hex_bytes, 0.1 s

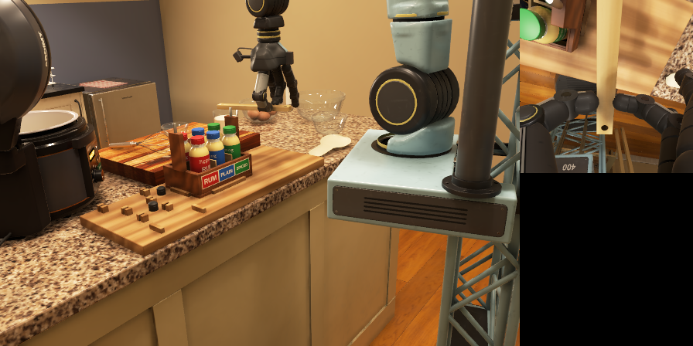R 19 270 1237, 0 100 4, 45 -4 89, 16, tips 0 -21 157, 30 95 176, 0 18 159, -30 94 176. Camera 470, -2 34 94, 100 5 0

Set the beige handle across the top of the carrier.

8737C6745807818697FEF800800800800800800800800800800800800
